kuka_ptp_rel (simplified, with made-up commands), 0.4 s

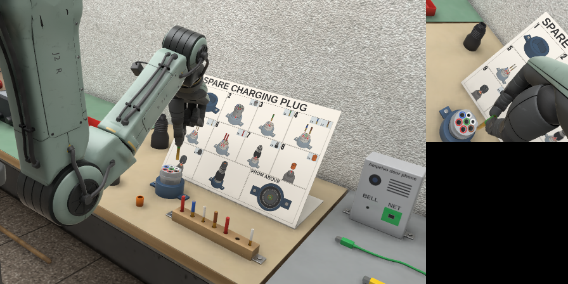R joints 8 1 130 13 -96 -17, 514 6 159, -1 -1 -100, 97 26 -1, 0, tips 19 46 148, 22 68 150, 8 54 75, -14 51 67. Torso joints 687. Camera -284 -412 504, 86 36 -36, 42 -90 12

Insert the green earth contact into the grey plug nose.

PTP_REL {A1 -3.26, A2 -0.50, A3 -2.56, A4 -2.09, A5 3.89, A6 1.86}
